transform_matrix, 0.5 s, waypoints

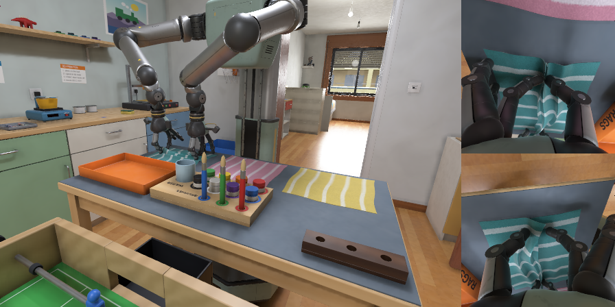R 360 -192 22, -14 -2 -99, -98 -15 14, 25, tips 0 -23 146, 23 103 129, 0 20 147, -23 102 129. L 327 -12 18, -5 0 -100, 98 17 -4, 0, tips 0 20 144, 23 -78 145, 0 2 144, -23 -77 145. Base. Camera 1027 662 318, -77 -56 -29, -59 80 2
right matrix: 0.153 -0.979 -0.138 0.360 -0.988 -0.152 -0.020 -0.192 -0.001 0.139 -0.990 0.022; gripper: 0.025; thumb: 0.000 -0.023 0.146; index: 0.023 0.103 0.129; middle: 0.000 0.020 0.147; ring: -0.023 0.102 0.129
left matrix: -0.170 0.984 -0.045 0.327 0.985 0.170 0.000 -0.012 0.008 -0.045 -0.999 0.018; gripper: 0.000; thumb: 0.000 0.020 0.144; index: 0.023 -0.078 0.145; middle: 0.000 0.002 0.144; ring: -0.023 -0.077 0.145
base: 0.000 0.000 0.000

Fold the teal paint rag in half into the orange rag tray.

right matrix: 0.155 -0.977 -0.149 0.353 -0.988 -0.153 -0.022 -0.194 -0.001 0.151 -0.989 0.020; gripper: 0.007; thumb: 0.000 -0.013 0.145; index: 0.023 0.102 0.130; middle: 0.000 0.011 0.147; ring: -0.023 0.103 0.129
left matrix: -0.170 0.984 -0.045 0.326 0.985 0.170 0.000 -0.012 0.008 -0.044 -0.999 0.018; thumb: 0.000 0.007 0.139; middle: 0.000 0.019 0.133; ring: -0.023 -0.078 0.145
